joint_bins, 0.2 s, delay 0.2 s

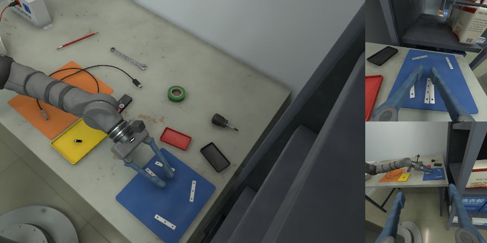R joints -28 60 23 132 123 -54 147, 408 -245 209, 47 80 -38, 86 -51 0, 124. L joints 25 28 -35 89 -134 39 -33, 672 102 25, 67 -59 -44, -67 -74 -3, 18. Camera 645 -156 701, 11 55 -83, 99 -7 9

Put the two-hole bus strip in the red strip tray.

128 128 128 128 128 128 128 255 127 129 129 130 128 128 129 37
